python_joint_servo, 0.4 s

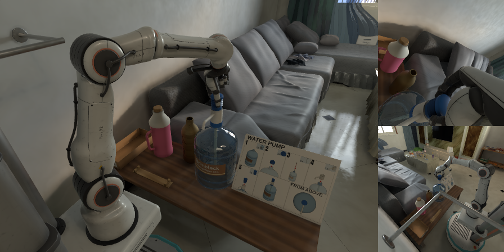R joints 21 9 95 16 60 -90, 649 -125 955, 9 -15 -98, 82 57 -1, 41, tips 21 33 176, 34 94 178, 9 96 177, -14 60 80, -31 60 72. Torso joints 342. Camera -211 -470 1415, 73 42 -54, 47 -88 -5
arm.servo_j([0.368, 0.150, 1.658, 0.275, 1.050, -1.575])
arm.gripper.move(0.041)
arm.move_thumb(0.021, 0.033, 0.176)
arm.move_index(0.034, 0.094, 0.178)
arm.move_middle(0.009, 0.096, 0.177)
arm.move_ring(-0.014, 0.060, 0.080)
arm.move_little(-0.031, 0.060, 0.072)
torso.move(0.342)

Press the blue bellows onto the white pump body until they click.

arm.servo_j([0.368, 0.155, 1.679, 0.294, 1.023, -1.585])
arm.gripper.move(0.026)
arm.move_thumb(0.026, 0.076, 0.161)
arm.move_index(0.031, 0.072, 0.171)
arm.move_middle(0.008, 0.076, 0.170)
arm.move_ring(-0.014, 0.061, 0.079)
arm.move_little(-0.030, 0.059, 0.073)
